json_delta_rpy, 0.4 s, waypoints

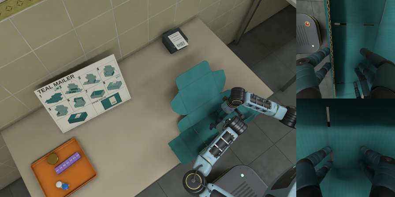R 500 -87 17, 0 0 -100, 1 100 0, 58, tips 19 -37 131, 19 37 131, -19 38 131, -19 -38 131. L 431 42 69, 17 0 -98, 98 -2 17, 60, tips 19 37 131, 19 -39 131, -19 -40 131, -19 37 131. Base. Camera 344 538 1331, 33 -23 -92, -58 -81 -1

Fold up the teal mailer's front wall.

{"right": {"position": {"x": -0.4, "y": -0.7, "z": -10.6}, "rotation": {"roll": 0.1, "pitch": 0.4, "yaw": 0.2}, "thumb": {"thumb_x": 0.0, "thumb_y": -1.1, "thumb_z": 0.4}, "index": {"index_x": 0.0, "index_y": -0.1, "index_z": 0.0}, "middle": {"middle_x": 0.0, "middle_y": 1.8, "middle_z": 0.1}, "ring": {"ring_x": 0.0, "ring_y": 1.2, "ring_z": 0.8}}, "left": {"position": {"x": 18.8, "y": -1.2, "z": -8.0}, "rotation": {"roll": -0.2, "pitch": 1.7, "yaw": 0.1}, "grip": 0.47, "thumb": {"thumb_x": 0.0, "thumb_y": 0.2, "thumb_z": 0.3}, "index": {"index_x": 0.0, "index_y": 7.0, "index_z": 0.0}, "middle": {"middle_x": 0.0, "middle_y": 9.1, "middle_z": -0.3}, "ring": {"ring_x": 0.0, "ring_y": 0.2, "ring_z": 0.0}}, "base": {"forward": 0.0, "left": 0.1, "turn_left": 0.0}}
